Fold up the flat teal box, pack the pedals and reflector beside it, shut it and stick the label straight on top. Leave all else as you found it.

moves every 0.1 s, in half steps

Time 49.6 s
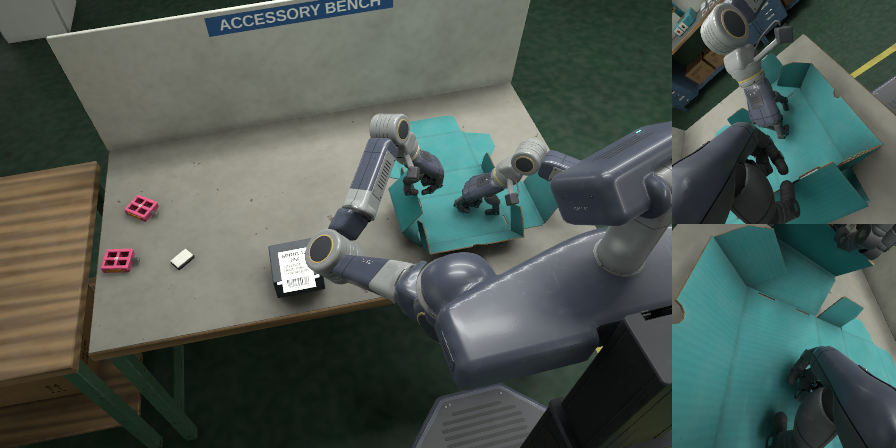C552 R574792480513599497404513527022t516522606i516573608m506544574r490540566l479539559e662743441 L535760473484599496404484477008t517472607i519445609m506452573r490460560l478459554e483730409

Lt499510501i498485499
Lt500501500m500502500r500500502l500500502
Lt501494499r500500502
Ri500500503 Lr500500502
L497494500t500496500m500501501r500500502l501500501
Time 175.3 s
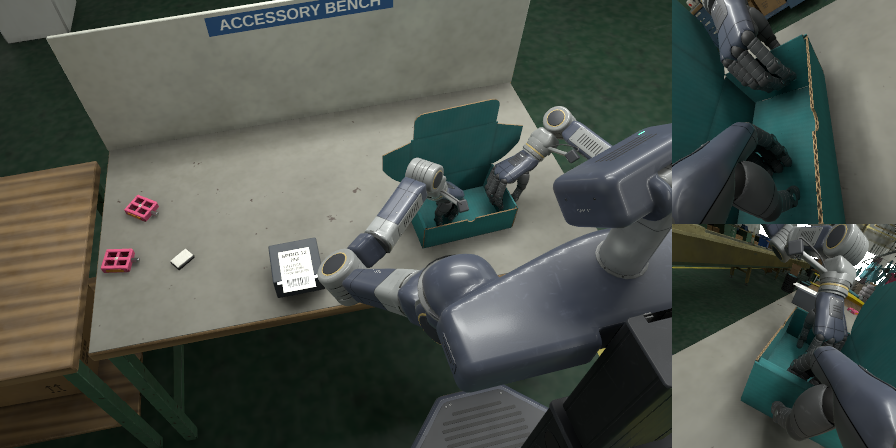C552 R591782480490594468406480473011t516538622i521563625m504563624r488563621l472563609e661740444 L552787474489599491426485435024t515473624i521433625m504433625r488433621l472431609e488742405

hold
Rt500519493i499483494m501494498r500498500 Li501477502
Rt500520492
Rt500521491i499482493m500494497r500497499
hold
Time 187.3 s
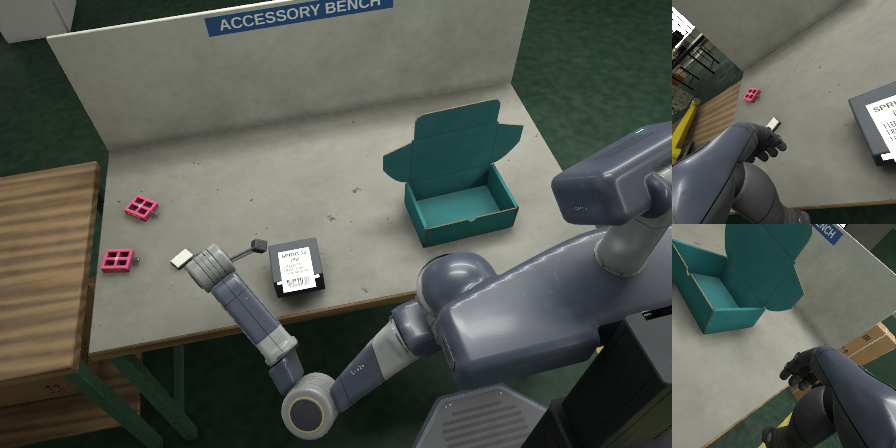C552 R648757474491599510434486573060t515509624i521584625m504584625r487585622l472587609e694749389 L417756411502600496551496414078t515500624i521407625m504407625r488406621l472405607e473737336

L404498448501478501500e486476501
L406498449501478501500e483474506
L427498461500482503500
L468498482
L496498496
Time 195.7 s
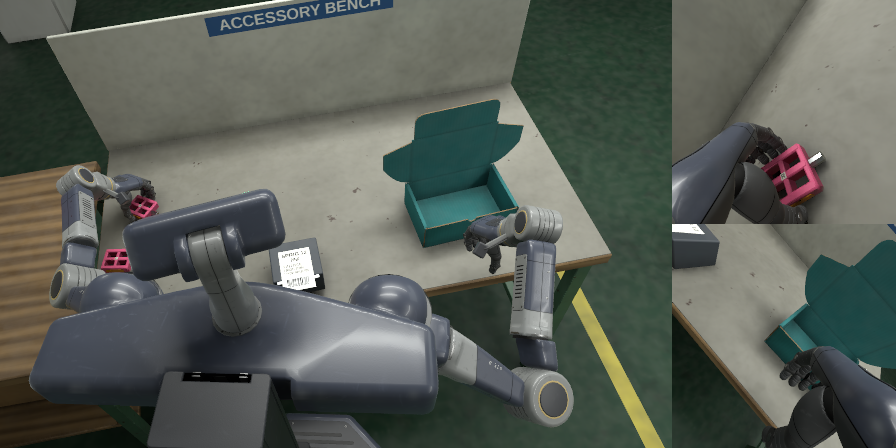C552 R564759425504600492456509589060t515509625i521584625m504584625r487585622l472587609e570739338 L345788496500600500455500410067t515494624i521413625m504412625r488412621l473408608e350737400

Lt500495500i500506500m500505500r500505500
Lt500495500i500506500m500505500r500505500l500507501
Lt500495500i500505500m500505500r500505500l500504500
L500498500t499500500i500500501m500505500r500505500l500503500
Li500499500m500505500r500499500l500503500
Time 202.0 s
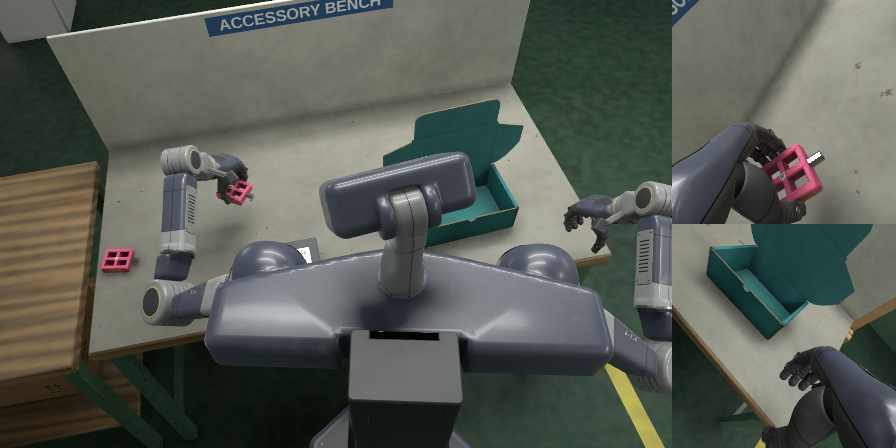C552 R622759435504600492456509589060t515509625i521584625m504584625r487585622l472587609e627739349 L421760483500600500459500409055t515489625i521418625m504418625r488418622l472422609e399740391

L609498467500492500500e515524495
L609498467500492500500e516522504
L607498465500492500500e517518511
L607498465499492499500e519516520
L609498467499492499500e521512530
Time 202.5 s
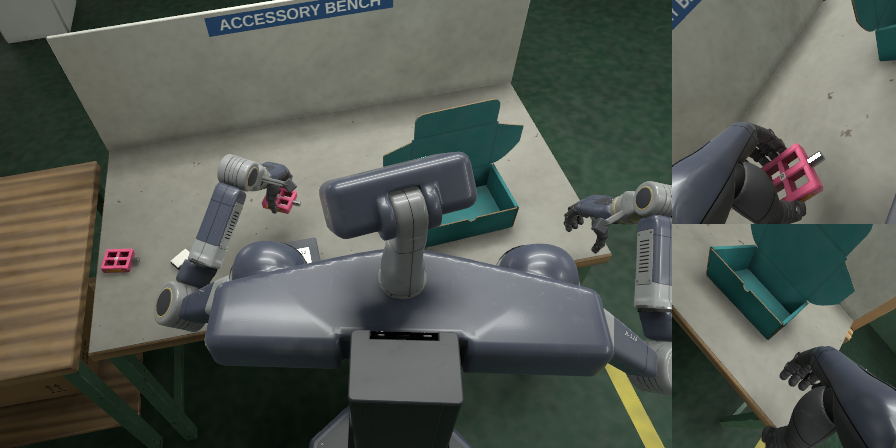C552 R622759435504600492456509589060t515509625i521584625m504584625r487585622l472587609e627739349 L451760474500600500466500406055t515489625i521418625m504418625r488418622l472422609e403746392

L609498467499492499500e523510537
L607498465500494497500t502458488i499525496e529506545
L606498467500494500500e534504555
L608498468500492500500e541498565
L608498471500492500500e550494573
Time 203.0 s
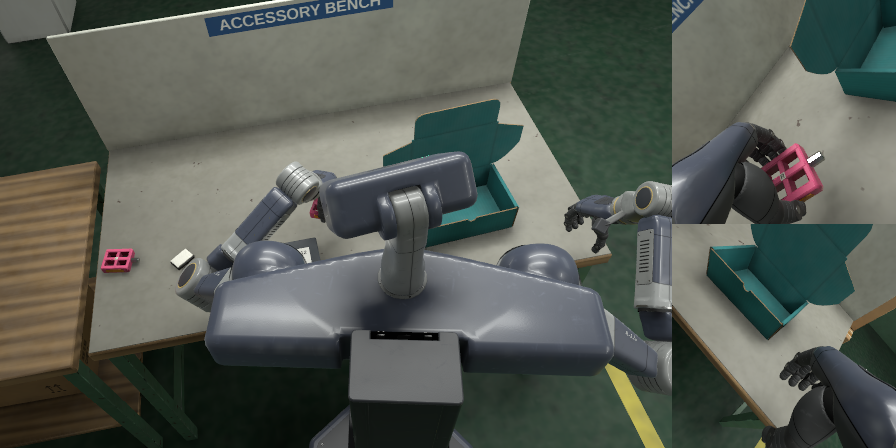C552 R622759435504600492456509589060t515509625i521584625m504584625r487585622l472587609e627739349 L480760465500600500473500404055t516489625i521418626m504418625r488418622l472422609e412748406

L608496479500492500500e562490581
L607496489500492500500e573486583
L609496502501492499500e582480580
L610498513500492497500e591476572
L610496519499488499500e599474566
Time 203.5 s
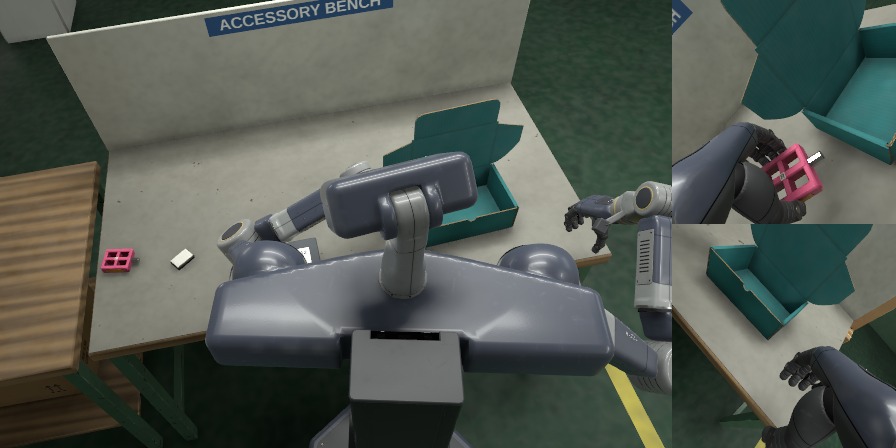C552 R622759435504600492456509589060t515509625i521584625m504584625r487585622l472587609e627739349 L507759465500600500480500402055t516488625i521418626m504418625r488418622l472422609e432743427

L609498520500486500500e606472556
L609498523501482499500e610470543
L607500525501478499500e613466533
L606500526501476499500
L607500528501476499500
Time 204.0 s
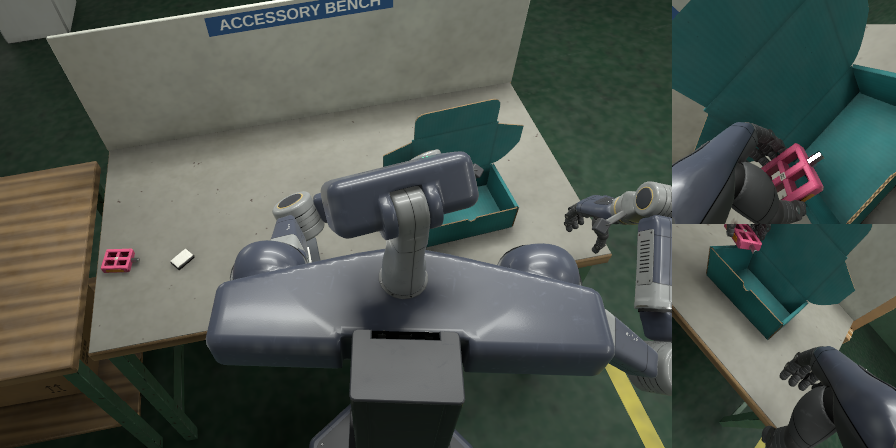C552 R622759435504600492456509589060t515509625i521584625m504584625r487585622l472587609e627739349 L540760473500600499501499400055t516488625i521418626m504418625r488418622l472422609e463735438

L607500528501476499500
L605502528501476499500
L593510525501478499500
L576522521503480500500
L550540516503486500500e567478471
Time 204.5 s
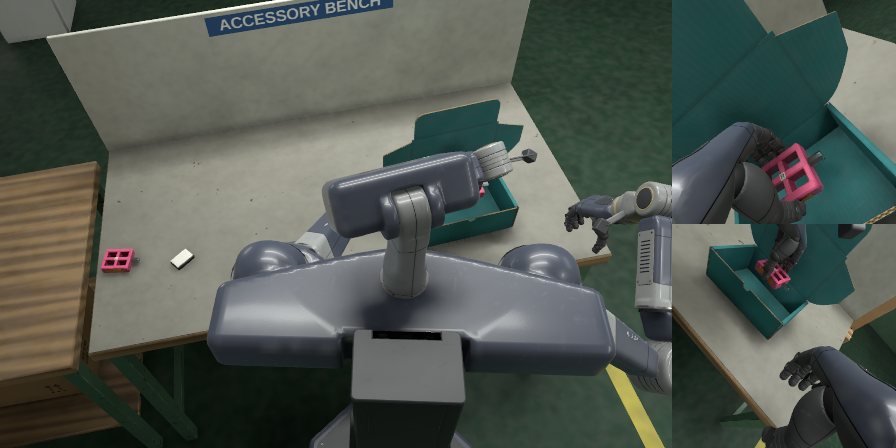C552 R622759435503600492456509589060t515509625i521584625m504584625r487585622l472587609e627739349 L566764480499600500521500402055t516488625i521418626m504418625r488418622l472422609e494725433

L527556511501494499500
L507568507
L497574503
L496564502
L497552500
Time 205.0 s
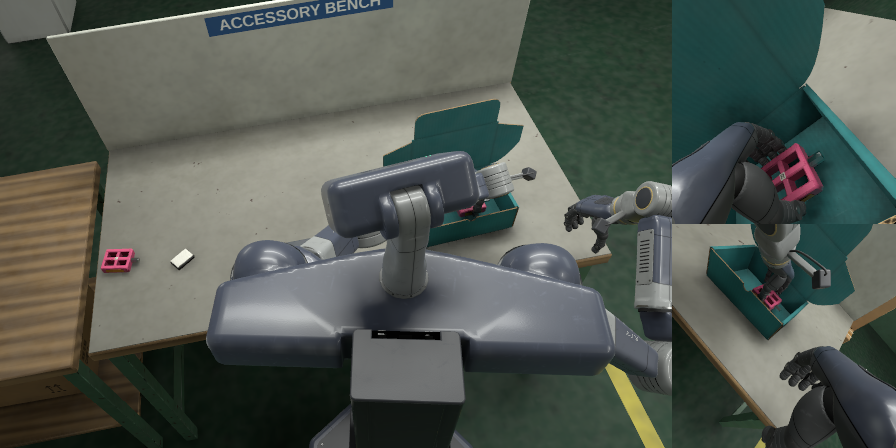C552 R622759436504600492456509589060t515509625i521584625m504584625r487585622l472587609e627739349 L568782482500600500523500403055t516488625i521418626m504418625r488418622l472422609e499728429

L499538499
L497528497500498500500t501468493i500519497m500510498r500505499
L497514497t500489499i500506500m500503500r500502500
Lt500501500i500499500m500499500r500499500l500499500
Lt500502500i500498500m500498500r500498500l500497500
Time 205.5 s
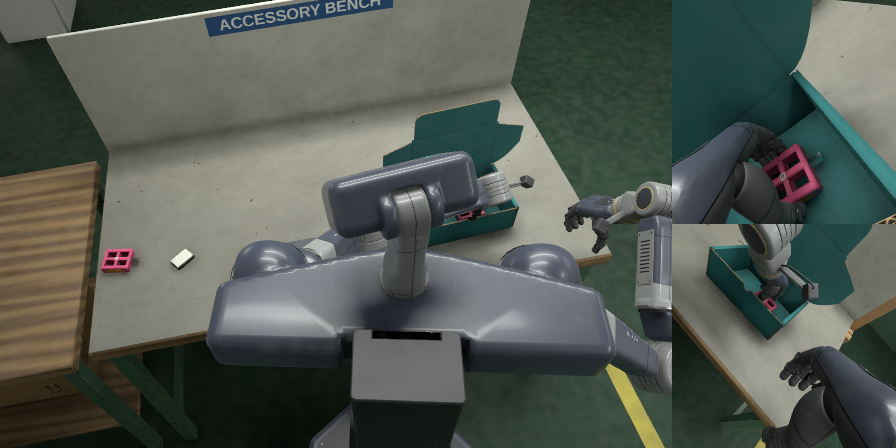C552 R622759435503600492456509589060t515509625i521584625m504584625r487585622l472587609e627739349 L568787481500600500523500403059t516491625i521417626m504417626r488417622l472422609e500730427

Lt500502500i500497500m500496500r500496500l500496500
Lt500503500i500496500m500496500r500495500l500495500
Lt500511499i500490500m500491500r500490500l500489499
Lt500507500i500493500m500494500r500494500l500490499
Lt499504500i500497500m500497500r500497500
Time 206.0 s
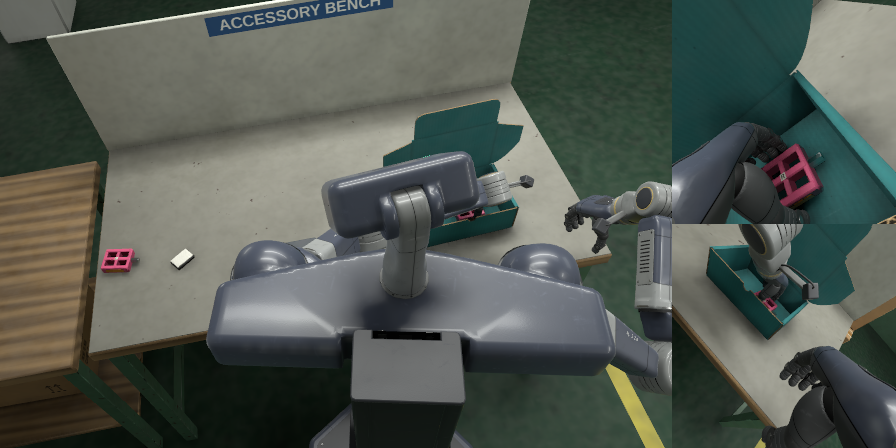C552 R622759435503600492456509589060t515509625i521584625m504584625r487585622l472587609e627739349 L568787482500600500523500403077t515500624i522408626m504408626r488408622l472409608e500730427

Lt499499500l500497499
Lt500498500
Lt500498500
hold
Ll501500500
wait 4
R496498499 L496498499
hold
hold
L497498497
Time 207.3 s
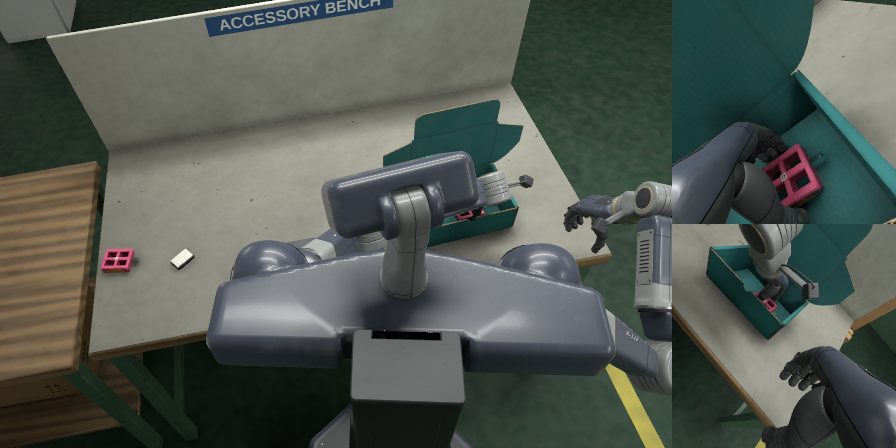C552 R622759436503600492456509589060t515509625i521584625m504584625r487585622l472587609e627739349 L568787482500600500523500403074t515498624i521409626m504409626r488408622l473408608e500731427

hold
L497492497t500502500i500498500m500498500r500498500l499498499
L497460497
L497424497
L496408496l500499500e492466520
L488412495500502500500e485468522
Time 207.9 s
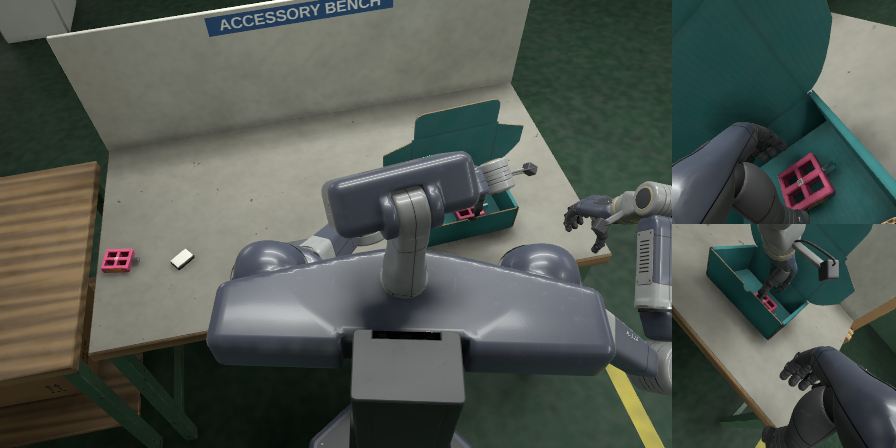C552 R622759435503600492456509589060t515509625i521584625m504584625r487585622l472587609e627739349 L568774481500600500523500403077t515499624i522407626m504407626r488406622l472405607e498727430

R497498500 L467432489500510500500e457490529
L440452480500516500500
L412472474500520500500
L395484469500524500500
L388492466499526501500e377542510
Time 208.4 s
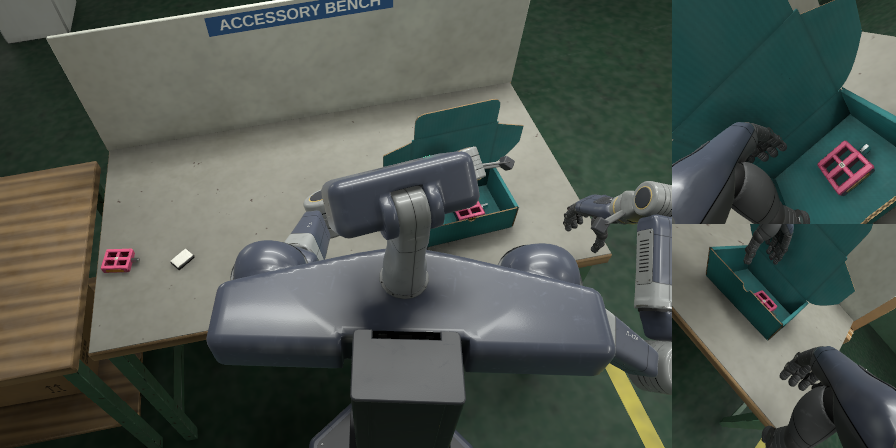C552 R622759436503600492456509589060t515509625i521584625m504584625r487585622l472587609e627739349 L550762476500600501508501400077t515499624i522407626m504407626r488406622l472405607e476732438

L388492466499528501500e378536500
L388492468499526501500e383534488
L387494470499522501500e388532477
L387496473497516500500e392528467
L387496476497512500500e398526458
